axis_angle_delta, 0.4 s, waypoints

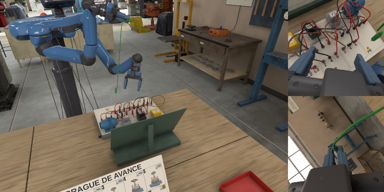R 679 -26 683, 78 51 -35, -47 10 -88, 11. L 658 2 216, 15 -60 -79, -97 -24 0, 94. Base. Camera 1362 -924 846, -47 72 -51, 85 53 -2

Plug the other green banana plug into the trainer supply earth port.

right position: 0.0 0.0 0.0; gripper: 0.0
left position: 0.0 0.0 0.0
base: 0.0 0.0 0.0
